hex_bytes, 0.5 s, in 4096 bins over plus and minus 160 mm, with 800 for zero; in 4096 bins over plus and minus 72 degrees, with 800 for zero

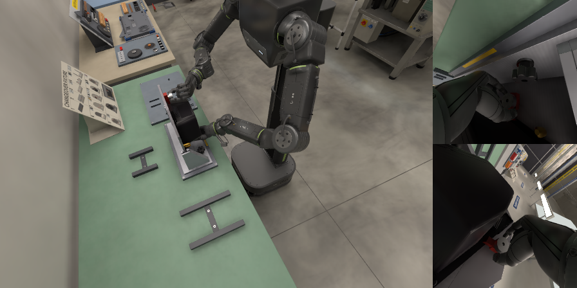R -232 525 610, -93 -1 -38, 38 -7 -92, 22, tips 12 15 105, 12 63 105, 6 37 62, -8 34 55, -18 33 50. L -205 741 545, -92 -7 -38, 29 -78 -55, 22, tips 13 -15 105, 13 -63 105, 6 -37 62, -8 -34 55, -18 -34 48. Base. Camera 1701, -9 82 57, 99 11 0

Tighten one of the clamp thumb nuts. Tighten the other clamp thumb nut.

7FA8037FB8037FD626B8D8008008008008008008008008008008008008008008007F480A80E7FA80262FBA380080080080080080080080080080080080080C80D819800800800
